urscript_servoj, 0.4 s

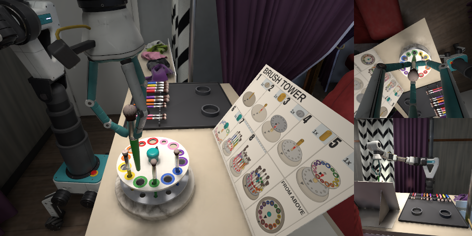R joints 116 71 -97 71 -85 104 50, 537 -512 244, 4 4 -100, -66 75 0, 13, tips 0 -11 198, 13 8 199, -10 6 199. Torso joints 335. Base. Camera 636 -796 466, -5 83 -56, 100 6 0
servoj([2.0325, 1.2314, -1.6991, 1.2451, -1.4883, 1.8139, 0.8707])
rq_move(236)
set_thumb([0.000, -0.011, 0.198])
set_index([0.013, 0.008, 0.199])
set_middle([-0.010, 0.006, 0.199])
set_torso([0.335])
set_base([0.000, 0.000, 0.0000])

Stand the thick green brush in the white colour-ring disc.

servoj([1.9055, 1.2841, -1.7180, 1.3181, -1.4871, 1.6636, 0.8856])
rq_move(254)
set_thumb([0.000, -0.002, 0.195])
set_index([-0.001, 0.000, 0.193])
set_middle([0.003, -0.001, 0.194])
set_base([0.000, 0.000, 0.0002])
